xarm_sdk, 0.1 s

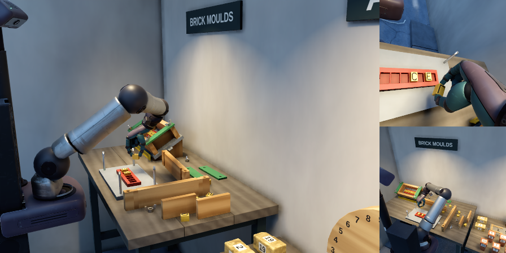R 437 234 104, 0 0 -100, -79 61 0, 13, tips 15 28 124, 16 67 125, 6 45 62, -10 42 56, -22 42 51. Base. Camera -68 -1269 575, 45 87 -22, 89 -46 -2
arm.set_servo_cartesian([436.7, 234.3, 104.0, 180.0, 0.0, -127.5])
arm.set_gripper_position(113)
arm.move_thumb(14.9, 28.3, 123.7)
arm.move_index(15.6, 66.7, 125.0)
arm.move_middle(6.1, 45.4, 62.4)
arm.move_ring(-10.4, 42.1, 56.0)
arm.move_little(-21.9, 41.9, 50.6)
base.move(0.0, 0.0, 0.0)

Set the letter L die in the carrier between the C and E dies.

arm.set_servo_cartesian([400.8, 225.6, 89.3, 180.0, -0.6, -103.0])
arm.set_gripper_position(0)
arm.move_thumb(16.3, 37.4, 121.5)
arm.move_index(16.9, 57.8, 122.8)
arm.move_middle(6.1, 44.5, 62.9)
arm.move_ring(-10.6, 42.3, 55.9)
arm.move_little(-21.2, 41.0, 51.1)
